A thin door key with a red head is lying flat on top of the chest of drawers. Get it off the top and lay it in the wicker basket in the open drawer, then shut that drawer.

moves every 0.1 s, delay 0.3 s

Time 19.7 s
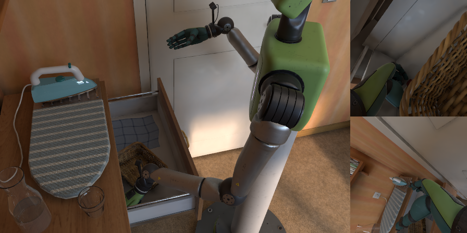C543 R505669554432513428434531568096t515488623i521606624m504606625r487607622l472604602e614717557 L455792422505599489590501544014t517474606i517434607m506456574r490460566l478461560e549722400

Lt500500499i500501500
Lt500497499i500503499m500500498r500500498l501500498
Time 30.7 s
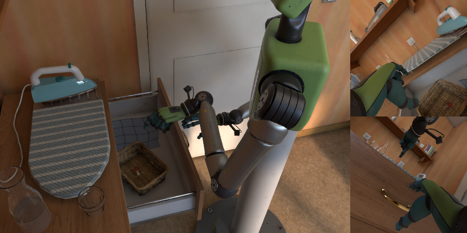C543 R520763511423562484440421487096t515488623i521606624m504606625r487607622l472604602e642711546 L481719471450585483581553527049t515497624i515410625m506456574r490460566l479461560e543720406

R469500492
R461501490500500501500
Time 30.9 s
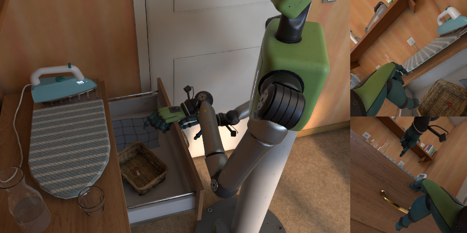C543 R516763510423562484439421487096t515488623i521606624m504606625r487607622l472604602e639713545 L481719471450585483581553527049t515497624i515410625m506456574r490460566l479461560e543720406

R458501488500500501500m500503500
R456501488500499501500i501502499
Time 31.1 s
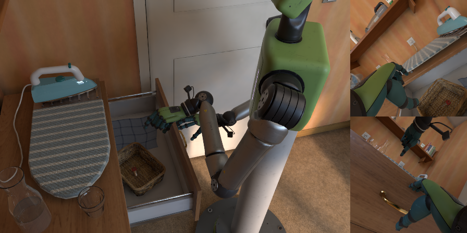C543 R512763508422561483441420487096t515488623i521605625m504605625r487607622l472604602e636715544 L481719471450585483581553527049t515497624i515410625m506456574r490460566l479461560e543720406

R456501488500499501500m501503500
R457501488m501504500
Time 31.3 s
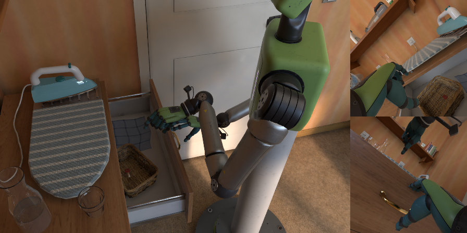C543 R505763507422560483442420487096t515488623i521605625m504604625r487607622l472604602e629718542 L481719471450585483581553527049t515497624i515410625m506456574r490460566l479461560e543720406

R457501488500499501500i500503499
R457501488500499501500i500503499
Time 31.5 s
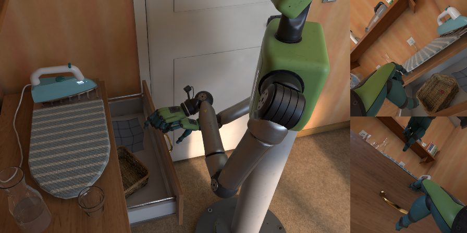C543 R494764504421558483443419488096t515488623i521604625m503604625r487607622l472604602e621721540 L481719471450585483581553527049t515497624i515410625m506456574r490460566l479461560e543720406

R456500487500499501500m502505500
R456500487
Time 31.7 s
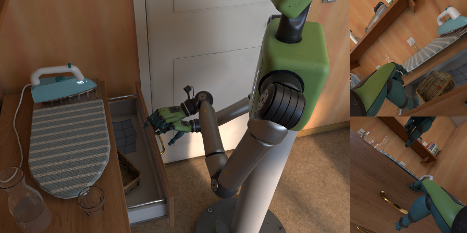C543 R485764501420558482444418488096t515488623i521603625m503605625r487607622l472604602e613723537 L481719471450585483581553527049t515497624i515410625m506456574r490460566l479461560e543720406

R456501487500499501500
R457501487m502506499
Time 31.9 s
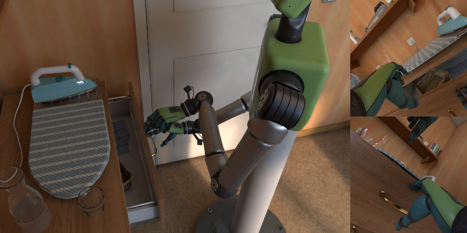C543 R478764500419556482445417488096t515488623i521604625m503605625r487607622l472604602e604724535 L481719471450585483581553527049t515497624i515410625m506456574r490460566l479461560e543720406

R458500488500499501500
R463500489m503505499
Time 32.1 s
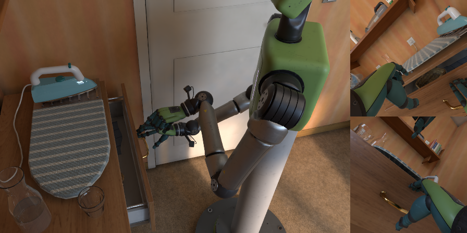C543 R467764496419555481446417488096t515488623i521604625m503605626r487607622l472604602e594724533 L481719471450585483581553527049t515497624i515410625m506456574r490460566l479461560e543720406

R470499491501499500500m502506499
R478499493
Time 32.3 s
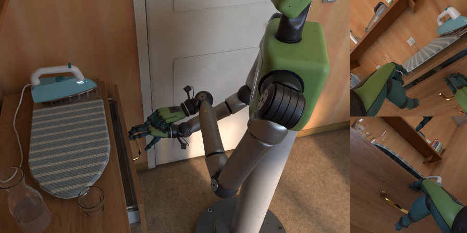C543 R458764494418554481447416488096t515488623i521604625m503606626r487607622l472604602e585724530 L481719471450585483581553527049t515497624i515410625m506456574r490460566l479461560e543720406

R484500495
R486500495500500501500e480492497
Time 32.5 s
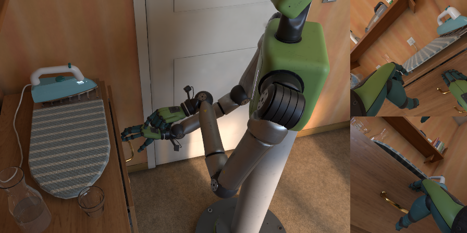C543 R451764492418554480448416488096t515488623i521604625m505606625r487607622l472604602e575722527 L481719471450585483581553527049t515497624i515410625m506456574r490460566l479461560e543720406

R487500496
Rm499498500
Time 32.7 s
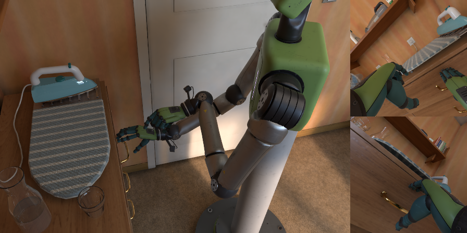C543 R447764491418554480448416488096t515488623i521604625m505607625r487607622l472604602e570720526 L481719471450585483581553527049t515497624i515410625m506456574r490460566l479461560e543720406

R497501500m498497501
Rm498497501
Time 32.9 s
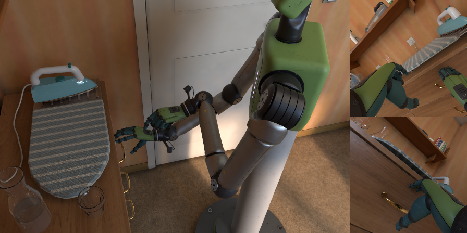C543 R443764489417553480449415488096t515488623i521604625m506611625r487607622l472604602e565718525 L481719471450585483581553527049t515497624i515410625m506456574r490460566l479461560e543720406

Rm498497501
R500501500m498498501
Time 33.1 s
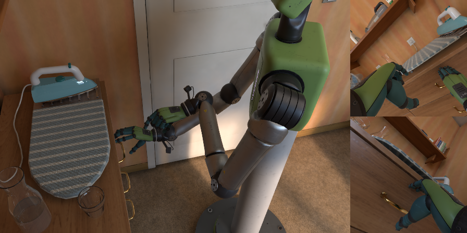C543 R443764489417552480449415488096t515488623i521604625m506609624r487607622l472604602e564717524 L481719471450585483581553527049t515497624i515410625m506456574r490460566l479461560e543720406

R509499502500500498500m498498501
R521495506
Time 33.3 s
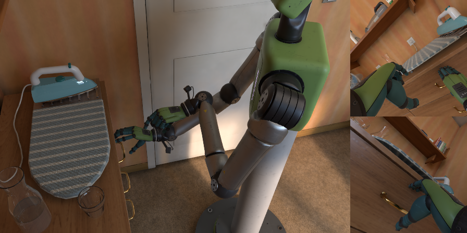C543 R443764490417552480450414488096t515488623i521604625m505607625r487607622l472604602e563717524 L481719471450585483581553527049t515497624i515410625m506456574r490460566l479461560e543720406

R533492509501500498500m500501500
R538491510501500498500m501501500
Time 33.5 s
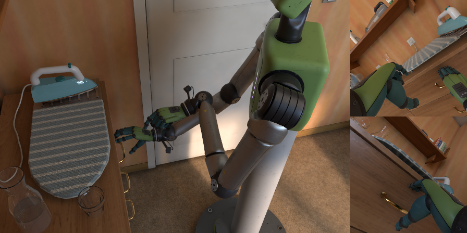C543 R443764489417552480449415488096t515488623i521604625m504606625r487607622l472604602e563717524 L481719471450585483581553527049t515497624i515410625m506456574r490460566l479461560e543720406

R540491511500500498500
R540490511
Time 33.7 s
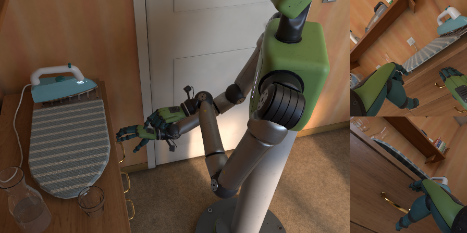C543 R447763491418553480448415488096t515488623i521604625m503605626r487607622l472604602e570720527 L481719471450585483581553527049t515497624i515410625m506456574r490460566l479461560e543720406

R532492509500501499500
R521495506
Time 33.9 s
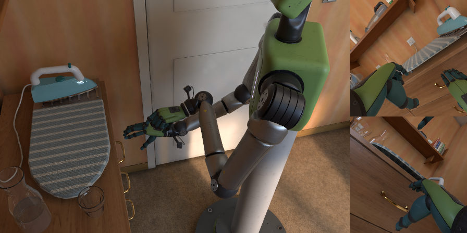C543 R455761493419555481447416487096t515488623i521604625m503606626r487607622l472604602e581723530 L481719471450585484581552527049t515497624i515410625m506456574r490460566l479461560e543720406

R510497502
hold
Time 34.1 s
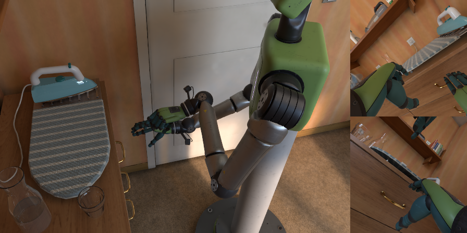C543 R466759496419556481445417487096t515488623i521604625m504606626r487607622l472604602e591724533 L481719471450585484581553527049t515497624i515410625m506456574r490460566l479461560e543720406

hold
hold
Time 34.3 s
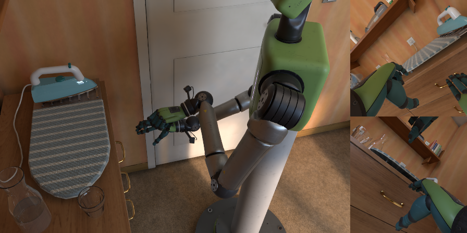C543 R469758497420557482445418487096t515488623i521604625m504606626r487607622l472604602e597724534 L481719471450585484581553527049t515497624i515410625m506456574r490460566l479461560e543720406

hold
hold
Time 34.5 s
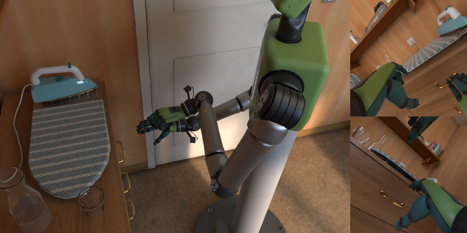C543 R470757497419556482445417487096t515488623i521604625m504606626r487607622l472604602e598724534 L481719471450585483581553527049t515497624i515410625m506456574r490460566l479461560e543720406

hold
hold
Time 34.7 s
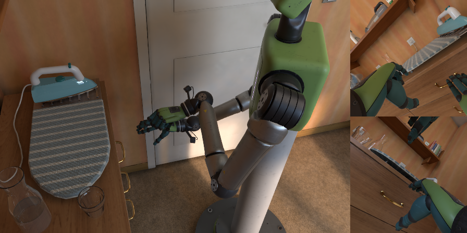C543 R470758497419556482445417487096t515488623i521604625m504606626r487607622l472604602e598724534 L481719471450585483581553527049t515497624i515410625m506456574r490460566l479461560e543720406

hold
hold
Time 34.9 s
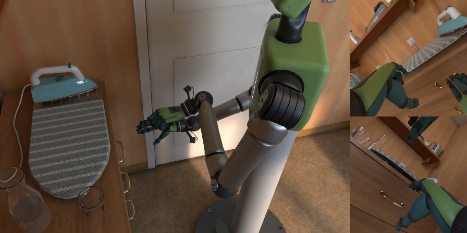C543 R470758497419556482445417487096t515488623i521604625m504606626r487607622l472604602e598724534 L481719471450585483581553527049t515497624i515410625m506456574r490460566l479461560e543720406

hold
hold
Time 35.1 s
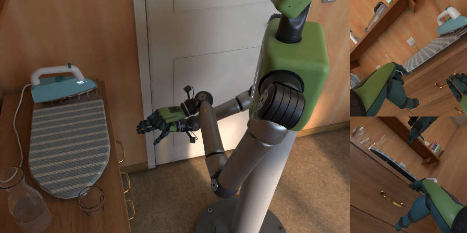C543 R470758497419556482445417487096t515488623i521604625m504606626r487607622l472604602e598724534 L481719471450585483581553527049t515497624i515410625m506456574r490460566l479461560e543720406

done
